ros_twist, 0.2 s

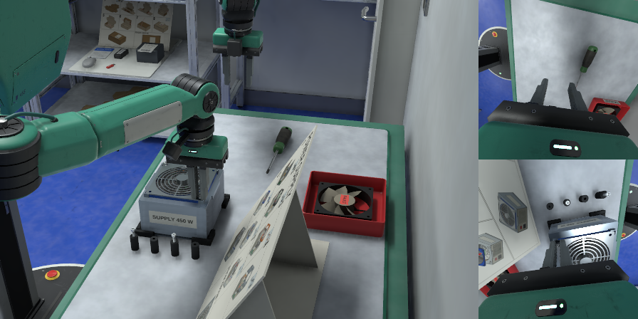R 558 -185 117, 1 0 -100, -100 1 -1, 8. L 552 185 198, 0 0 -100, 100 0 0, 42. Base. Camera 860 -1146 795, -19 84 -52, 98 22 0

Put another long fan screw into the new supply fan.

right_twist: {linear: {x: 0.000, y: 0.000, z: 0.000}, angular: {x: 0.00, y: 0.00, z: 0.02}}
right_gripper: {position: 0.018}
left_twist: {linear: {x: 0.000, y: 0.000, z: 0.000}, angular: {x: 0.00, y: 0.00, z: 0.00}}
left_gripper: {position: 0.042}
cmd_vel: {linear: {x: 0.000, y: 0.000}, angular: {z: 0.00}}
